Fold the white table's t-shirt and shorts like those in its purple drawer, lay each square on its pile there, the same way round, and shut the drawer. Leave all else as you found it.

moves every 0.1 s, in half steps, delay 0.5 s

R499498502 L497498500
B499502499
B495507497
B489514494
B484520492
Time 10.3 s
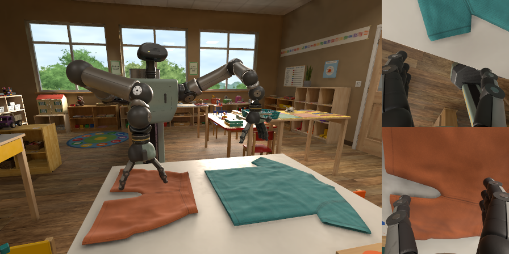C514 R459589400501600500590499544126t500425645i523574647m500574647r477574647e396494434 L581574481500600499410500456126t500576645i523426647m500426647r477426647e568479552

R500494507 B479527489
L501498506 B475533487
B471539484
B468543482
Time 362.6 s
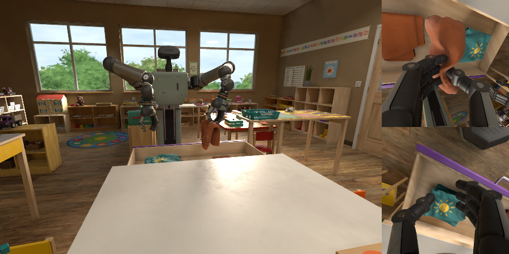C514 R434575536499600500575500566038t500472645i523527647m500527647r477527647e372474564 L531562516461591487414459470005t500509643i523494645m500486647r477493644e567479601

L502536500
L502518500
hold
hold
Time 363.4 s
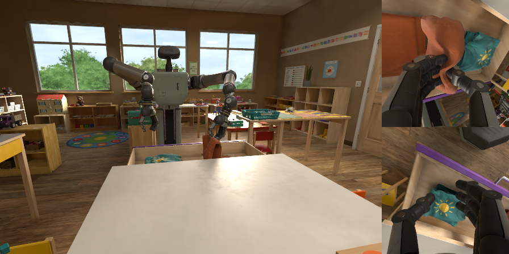C514 R434574536499600500575500566038t500472645i523527647m500527647r477527647e372474564 L533582514456588484417453471005t500509643i523494645m500486647r477493644e570492600

hold
hold
hold
hold
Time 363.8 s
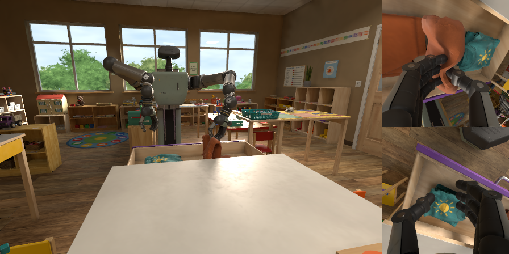C514 R434575536499600500575500566038t500472645i523527647m500527647r477527647e372474564 L533582514456588484417453470005t500509643i523494645m500486647r477493644e570492600

hold
hold
hold
hold
hold
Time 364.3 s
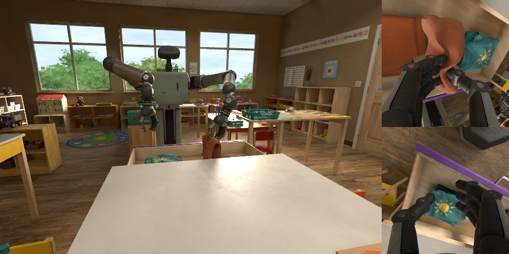C514 R434575536499600500575500566038t500472645i523527647m500527647r477527647e372474564 L533582514456588484417453470005t500509643i523494645m500486647r477493644e570492600

hold
hold
hold
hold
hold
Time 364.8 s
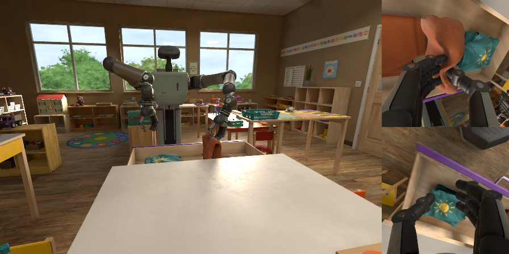C514 R434575536499600500575500566038t500472645i523527647m500527647r477527647e372474564 L533582514456588484417453470005t500509643i523494645m500486647r477493644e570492600

hold
hold
hold
hold
hold
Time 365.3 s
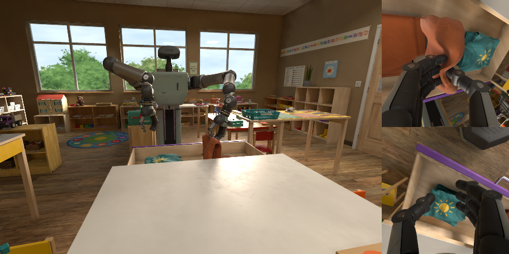C514 R434575536499600500575500566038t500472645i523527647m500527647r477527647e372474564 L533582514456588484417453470005t500509643i523494645m500486647r477493644e570492600

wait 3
L499498504
L503508505500500502500
L509522506
L515530509
L520532510
L526532511
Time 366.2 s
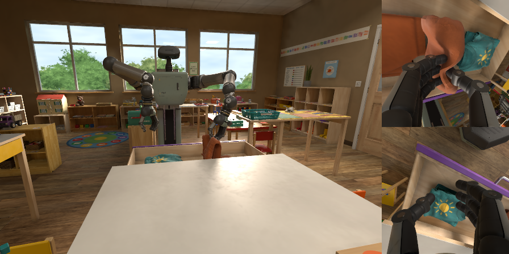C514 R434575536499600500575500566038t500472645i523527647m500527647r477527647e372474564 L533582514456588484417453470005t500509643i523494645m500486647r477493644e570492600

L532530514
L539528518
L545526519
L549526520500500498500
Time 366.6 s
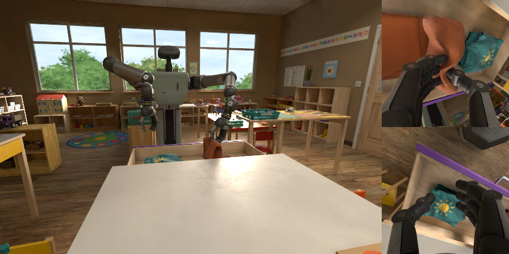C514 R434575535499600500575500566038t500472645i523527647m500527647r477527647e372474564 L536588515455588484417453471005t500509643i523494645m500486647r477493644e571496600

L551526522501500496500
L551530522501500494500
L549534520504500491500
L543540518504500489500
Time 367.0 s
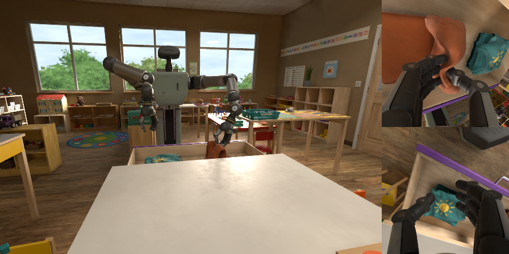C514 R434574536499600500575500566038t500472645i523527647m500527647r477527647e372474564 L544595518455588484417453471005t500509643i523494645m500486647r477493644e573499602

L536542515505500487500
L530542514505500487500e482528486
L524540513505500487500e483530484
L519534510504500489500
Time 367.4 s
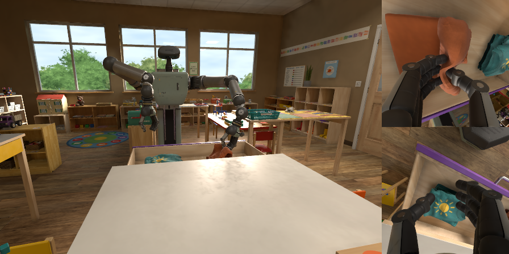C514 R434574536499600500575500566038t500472645i523527647m500527647r477527647e372474564 L557603523460591486415458470005t500509643i523494645m500486647r477493644e574502603

L511526506502500490500t500487493
L503512505501500494500
hold
hold
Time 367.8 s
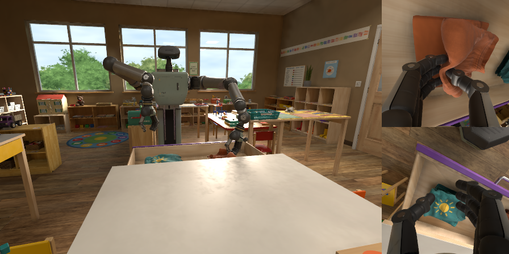C514 R434575536499600500575500566038t500472645i523527647m500527647r477527647e372474564 L563612525468594489411466469005t500509643i523494645m500486648r477493644e572506601

L500498502
hold
hold
hold
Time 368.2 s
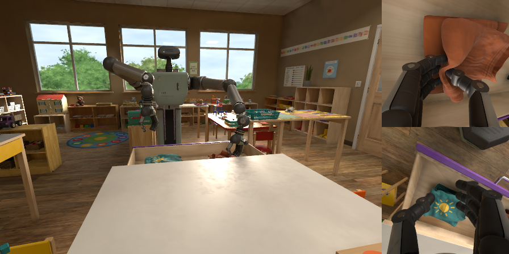C514 R434574536499600500575500566038t500472645i523527647m500527647r477527647e372474564 L565616526472595490410470468005t500509643i523494645m500486648r477493644e571508600

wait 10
L501498504497498506500
L505498507496498511500
L509498508495496515500
L507496505493496515500
L507498507493496515500
L505500507493496515500
L505500505493496517500
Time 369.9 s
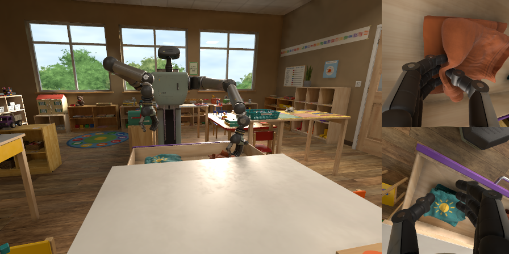C514 R434575535499600500575500566038t500472645i523527647m500527647r477527647e372474564 L565616526469595489411467468005t500509643i523494645m500486648r477493644e572509601

L507500507493498517500
L507500507493498515500
L507500507493496515500
L507500507493496515500
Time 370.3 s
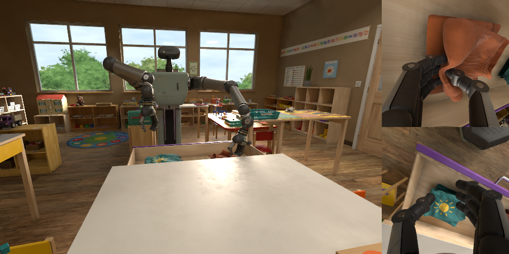C514 R434574536499600500575500566038t500472645i523527647m500527647r477527647e372474564 L567616527459590484416456467005t500509643i523494645m500486648r477493644e576512606

L505502507493496515500
L501500504496498509500
hold
hold
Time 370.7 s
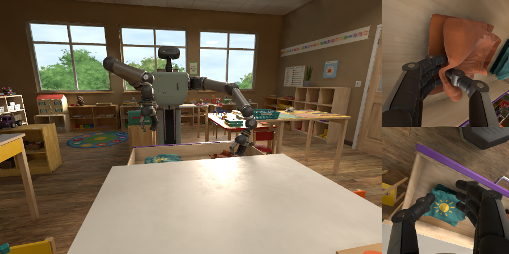C514 R434574536499600500575500566038t500472645i523527647m500527647r477527647e372474564 L568617528449583479423445468005t500509643i523494645m500486648r477493644e578516609

hold
hold
L501498504
L505500505501500496500t500489495i500503499m500512496r500503499
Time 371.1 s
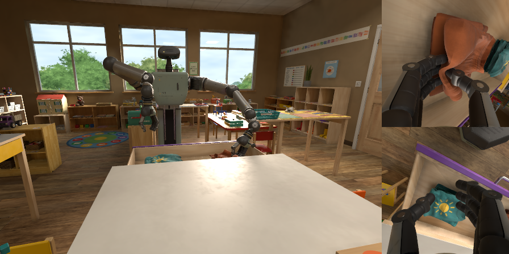C514 R434574536499600500575500566038t500472645i523527647m500527647r477527647e372474564 L569617528442578475429437469005t500509643i523494644m500486648r477493644e579519611

L509500508503500493500t500496498i500499500m500507497r500499500
L507500505504500491500t500507501i500491502m500499499r500492502
L505498505504500489500t500505502i500493502m500501499r500494502
L505498505505500487500t500509502i500490502m500497499r500491502
L507498505507500487500i500496501m500499499r500496501
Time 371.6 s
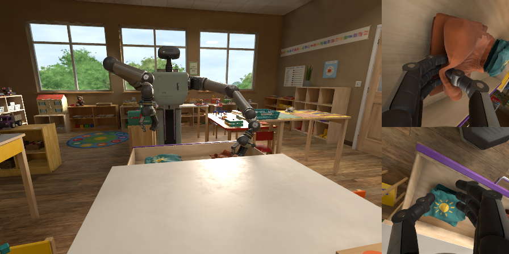C514 R434574536499600500575500566038t500472645i523527647m500527647r477527647e372474564 L570617529443578475428438469005t500509643i523494644m500486648r477493644e579519611

L505498505507500487500t500509500i500495500m500496499r500495500
L507498505505500487500t500503500i500499500m500499500r500499500
L505496505504500489500t500503500i500496500m500496501r500496500
L505496505504500491500t500504500i500494500m500494501r500494500
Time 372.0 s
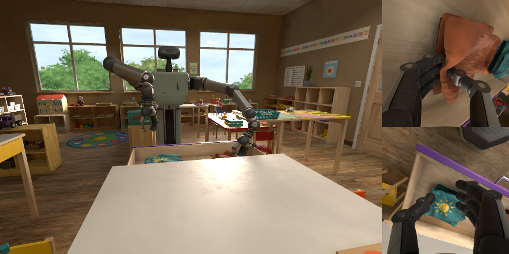C514 R434574536499600500575500566038t500472645i523527647m500527647r477527647e372474564 L572618530449583477424444467010t500514644i523488646m500486647r477488646e579516610

Lt500507500i500491500m500491500r500491500
L500496502
hold
hold
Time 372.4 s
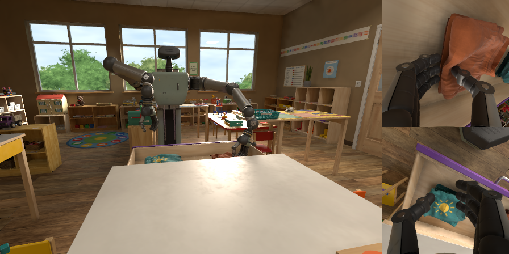C514 R434575536499600500575500566038t500472645i523527647m500527647r477527647e372474564 L574618530457588481419453465020t500521645i523483647m500483646r477483646e579513609

hold
L498486500500500498500t500499500i500501500m500501500r500501500
L500474498502498498500
L502468498502498498500
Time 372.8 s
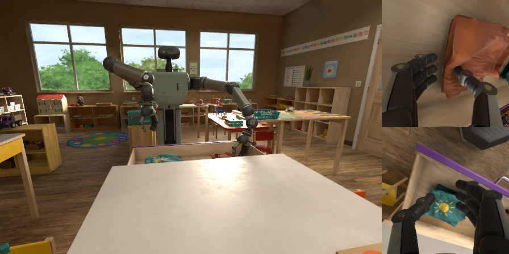C514 R434574536499600500575500566038t500472645i523527647m500527647r477527647e372474564 L575618531460590482418456464034t500527645i523475647m500475646r477475647e579512609

L500468498500498498500m500501500r500501500
L500466502500498498500
L499464504503498496500
L499464508503498496500
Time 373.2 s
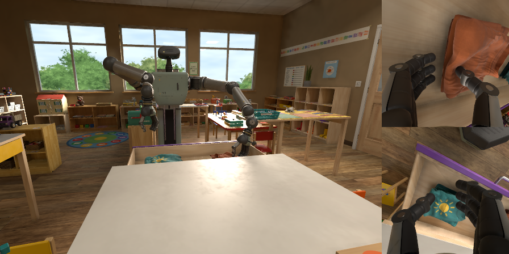C514 R434574536499600500575500566038t500472645i523527647m500527647r477527647e372474564 L575615530461590482418457463035t500527645i523475647m500474646r477475647e579511608

L495464513500496498500t500497500i500502500m500501500r500501500
L492462519503484494500t500495500i500504500m500504500r500504500
L489458524504474491500t500495499i500503500m500502500r500502500
L487456528504470489500t500498500i500501500m500501500r500501500
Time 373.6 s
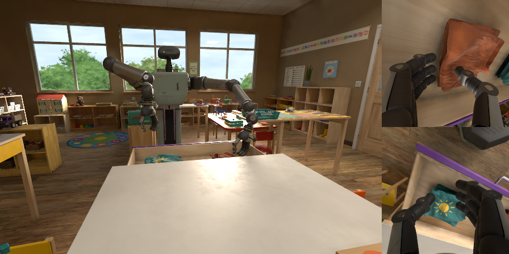C514 R434574536499600500575500566038t500472645i523527647m500527647r477527647e372474564 L575609530462591482418458462034t500527645i523475647m500475646r477475647e580506610

L484458532506468489500t500499500i500501500
L479458535507468487500t500493498i500504499m500503499r500503499
L474462538505470487500t500499500i500501500m500501500r500501500
L467466543504470489500i500501500m500502500r500502500
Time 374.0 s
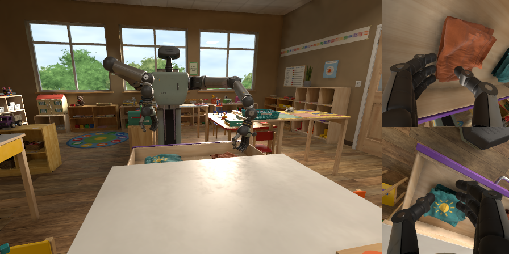C514 R434575536499600500575500566038t500472645i523527647m500527647r477527647e372474564 L575602533467592481420462454029t500524645i523477647m500477646r477477646e585500617

L463470546504468491500t500500501i500501501m500500501
L458474549497468495500t500496500i500505500m500503500r500504500
L454480550490466500500m500504500r500504500
L449486553487466502500t500496500i500505500m500505500r500504500
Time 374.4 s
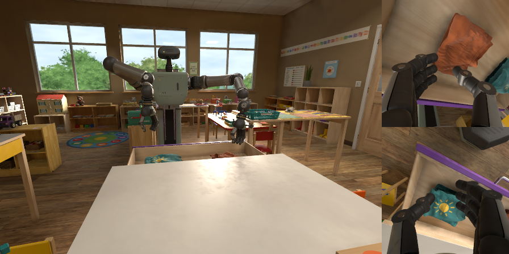C514 R434574536499600500575500566038t500472645i523527647m500527647r477527647e372474564 L571593540481596478430471435024t500520644i523480646m500479646r477479646e590495627

L447494553485466501500i500503500m500504500r500504500
L444500550485466503500t500499500i500501500m500500501r500501500
L443504552485466503500t500493498i500504499m500503499r500503499
L448508551485466503500t500499500i500501500m500502500r500502500
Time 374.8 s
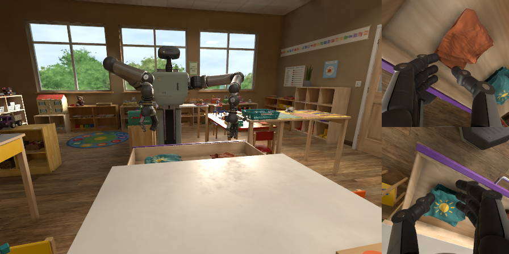C514 R434575535499600500575500566038t500472645i523527647m500527647r477527647e372474564 L564587550491596474447473420021t500519645i523482647m500480646r477481646e594495636

L450514549485468503500t500496499i500503499m500503499e499504494
L455518546485474503500t500501501i500501500m500501500r500500501e498508491
L459520543483480505500t500497500i500504500m500503500r500503500e504520501
L466526540481484504500t500497501m500504501r500504501
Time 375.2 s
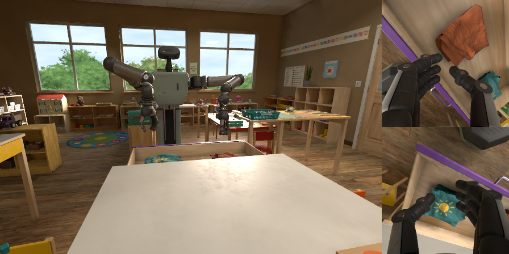C514 R434574536499600500575500566038t500472645i523527647m500527647r477527647e372474564 L552586560498592462469463412015t500516645i523485647m500483647r477484646e597498644

L469530537481486504500t500496500i500504500r500505500
L473532534481486504500t500496500i500505500m500505500r500505500
L476532528481486504500t500496500m500506499r500506499
L482526519483488505500t500496500i500504500m500506500r500505500
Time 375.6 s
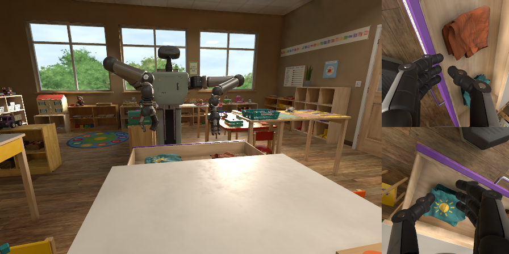C514 R434575536499600500575500566038t500472645i523527647m500527647r477527647e372474564 L542590571505587452490452413010t500513644i523488646m500486646r477486647e597500645

L493518513489492502500t500496498i500502499m500502499r500502499e503534539
L493514507491494502500t500490496i500505498m500506498r500505498
L491514504489494502500t500488495i500506498m500507497r500506498
L495518505489494502500t500496499i500502500m500504499r500502500e493544497
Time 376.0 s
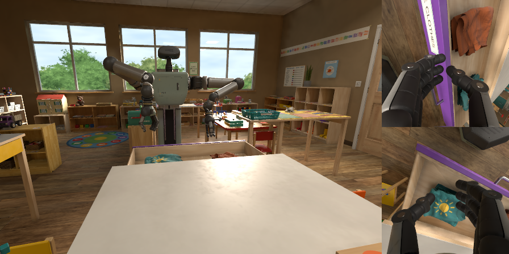C514 R434575536499600500575500566038t500472645i523527647m500527647r477527647e372474564 L536597578508580440502440420001t500509645i523493647m500491647r477491647e598509649

L501526506490496500500t500499500i500499501m500503499r500498501e488556490
L499534504490498500500r500498501e481564480
L496536499490498500500e481562482
L497536495490498500500e480558488
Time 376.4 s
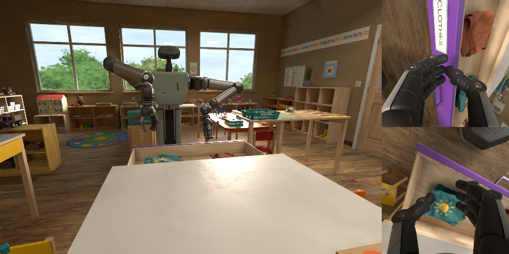C514 R434574536499600500575500566038t500472645i523527647m500527647r477527647e372474564 L534601580511575435509434425000t500506644i523497645m500492647r477496645e598516654

L500536492490498498500e482548488
L500536490490498498500
L498536489490498500500
L498530491492500500500
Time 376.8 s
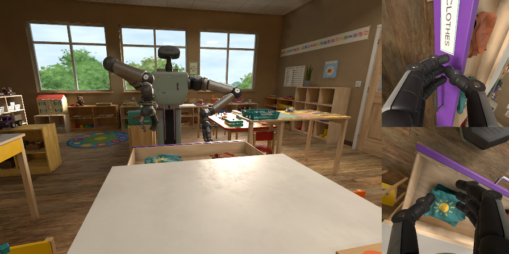C514 R434575536499600500575500566038t500472645i523527647m500527647r477527647e372474564 L533609581512571431511430430000t500506644i523497646m500492647r477496646e595528652

hold
hold
hold
hold
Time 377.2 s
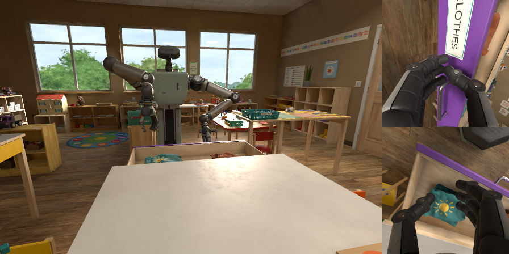C514 R434574536499600500575500566038t500472645i523527647m500527647r477527647e372474564 L534617579514566426512425435000t500506644i523497646m500492647r477496646e591537649

L501500494500498500500
L503500486
L503498484
L501498484
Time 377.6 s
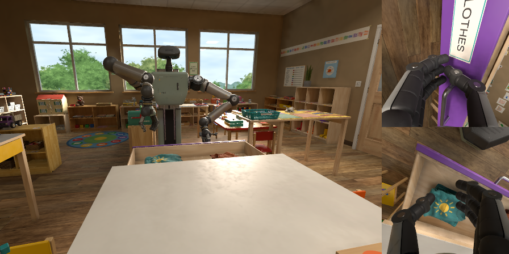C514 R434574536499600500575500566038t500472645i523527647m500527647r477527647e372474564 L534619578514565425512424436000t500506644i523497646m500492647r477496646e590539648

L501498484
L503498482
L504498478
L503498472
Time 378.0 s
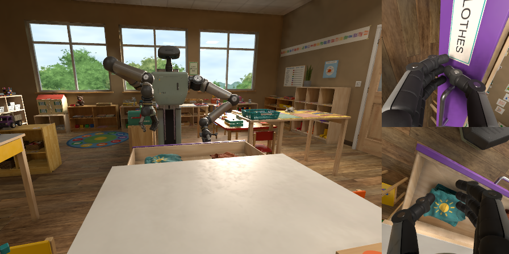C514 R434575536499600500575500566038t500472645i523527647m500527647r477527647e372474564 L534620576514565425512424437000t500506644i523497646m500492647r477496646e590538648

L507498461t500495497i500503499m500508497r500503499
L510500449t500493496i500506497m500513495r500506497
L512500439t500496498i500505498m500512496r500504498
L512500435498500500500t500499500i500502499m500509497r500501499
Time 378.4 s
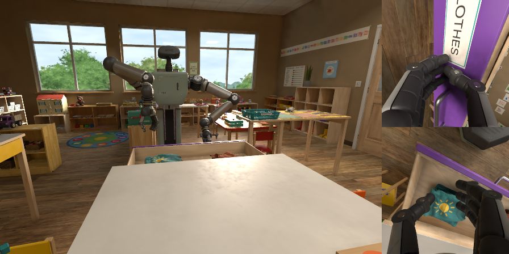C514 R434574536499600500575500566038t500472645i523527647m500527647r477527647e372474564 L535620572514565425512424436000t500504643i523497646m500491648r477496646e591537647

L513498433t500502502i500500501m500508498r500499501
L513496433t500501501m500508497
L513496431e494492468
L513498429m500509497
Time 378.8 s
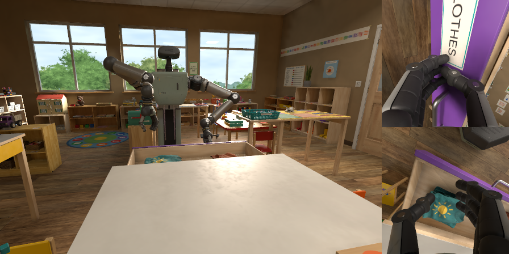C514 R434575536499600500575500566038t500472645i523527647m500527647r477527647e372474564 L537620563514565425512424436000t500500641i523498645m500489648r477498645e591535645

L514498427
L514498427
L514498427
L514498427
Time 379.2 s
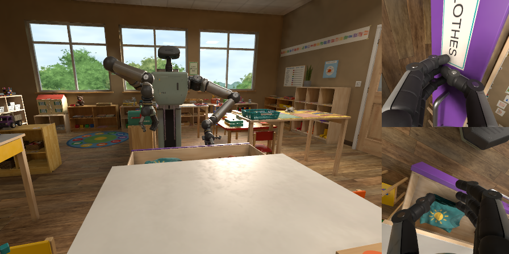C514 R434574536499600500575500566038t500472645i523527647m500527647r477527647e372474564 L539620551514565425512424436000t500500642i523498645m500489648r477497646e590533640

L513498429
L513498431
L513498429
L514498427
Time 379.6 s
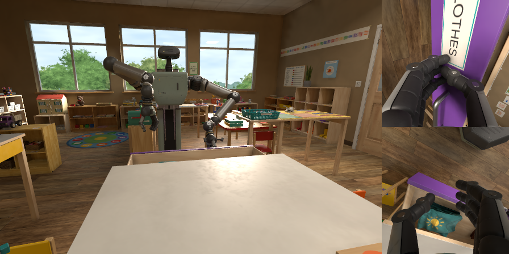C514 R434574536499600500575500566038t500472645i523527647m500527647r477527647e372474564 L541620538514565425512424436000t500500642i523498645m500489649r477497646e588533634

L513498429
L513498431
L512498435
L512498437
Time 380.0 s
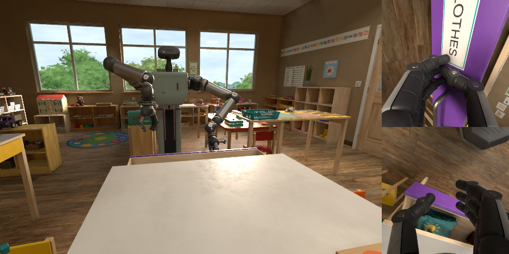C514 R434574536499600500575500566038t500472645i523527647m500527647r477527647e372474564 L544620525514565425512424436000t500500642i523498645m500489649r477497646e585534628

L511498441
L511498443e473500462
L510498445
L510498449
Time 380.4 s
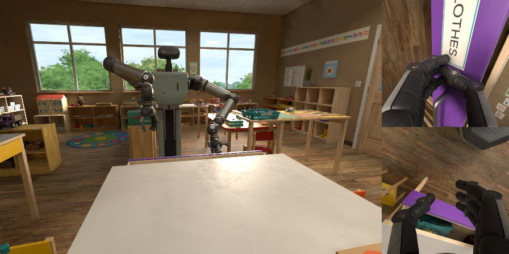C514 R434574536499600500575500566038t500472645i523527647m500527647r477527647e372474564 L546619514514565425512424436000t500500642i523498645m500489649r477497646e581536622

L509498453
L508498457
L507498461
L506498469
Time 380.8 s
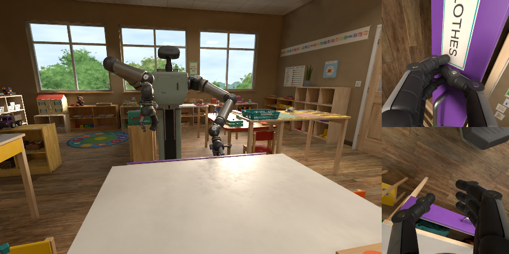C514 R434574536499600500575500566038t500472645i523527647m500527647r477527647e372474564 L548619504514565425512424436000t500500642i523498645m500489649r477497646e577536616

L504498478
hold
L502498488
hold
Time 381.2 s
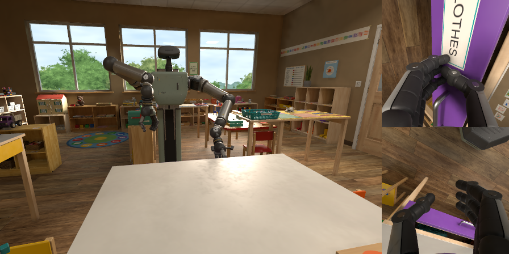C514 R434574536499600500575500566038t500472645i523527647m500527647r477527647e372474564 L549619497514565425512424436000t500500642i523499645m500489649r477497646e573536611

hold
L503498484
L504498480
L504498478
L504498478
L504498478
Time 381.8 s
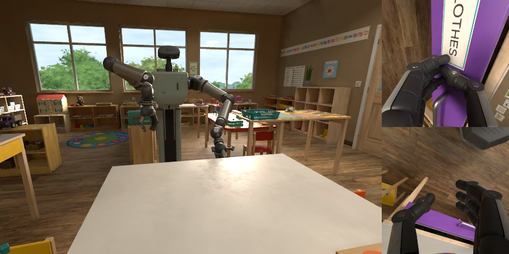C514 R434574536499600500575500566038t500472645i523527647m500527647r477527647e372474564 L549619495514565425512424436000t500500642i523498645m500489649r477497646e572537610

L504498478
L504498478
L504498478
L504498478
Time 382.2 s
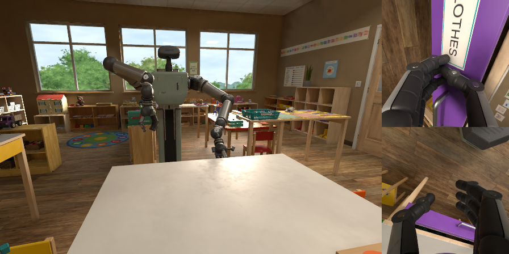C514 R434574536500600500575500566038t500472645i523527647m500527647r477527647e372474564 L550619493514565425512424436000t500500642i523498645m500489649r477497646e571537609

L504498478
L504498478
L502498478
L502498480498500500500
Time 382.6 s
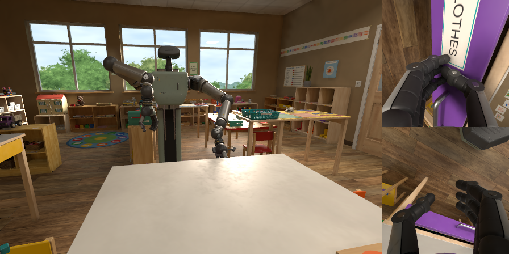C514 R434574536499600500575500566038t500472645i523527647m500527647r477527647e372474564 L550619491514565425512424436000t500500642i523498645m500489649r477497646e569537608

L504498480
L504498480
L504498480
L503498482
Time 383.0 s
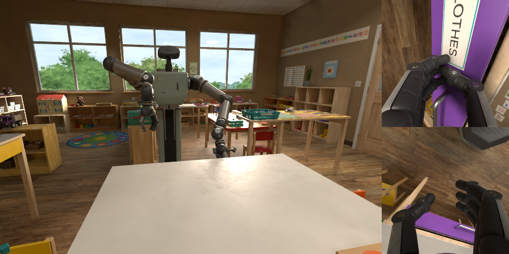C514 R434574536499600500575500566038t500472645i523527647m500527647r477527647e372474564 L551619488514565425512424436000t500500642i523498645m500489649r477497646e567537606

L503498484
L503498484
L503498484
L503498482
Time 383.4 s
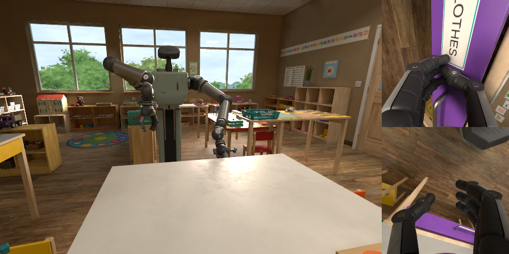C514 R434574536500600500575500566038t500472645i523527647m500527647r477527647e372474564 L551619486515565425512424437000t500500642i523498645m500489649r477497646e565537604

L503498482
L503498484
L503498484
L503498484
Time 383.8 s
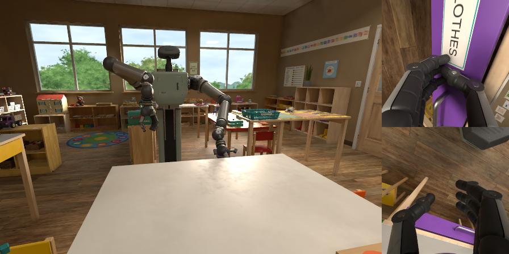C514 R434574536500600500575500566038t500472645i523527647m500527647r477527647e372474564 L551619485515565425512424437000t500500642i523498645m500489649r477497646e564537604

L503498482
L503498482
L504498480
L504498478
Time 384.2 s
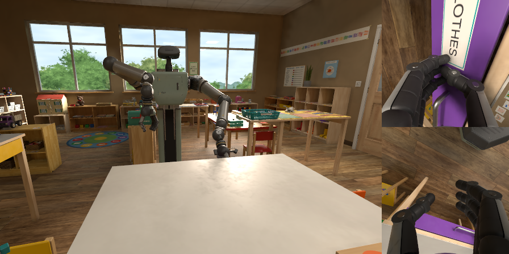C514 R434574536500600500575500566038t500472645i523527647m500527647r477527647e372474564 L552619483515565425512424437000t500500642i523498645m500489649r477497646e563538603

L500500500500500500500
hold
hold
hold
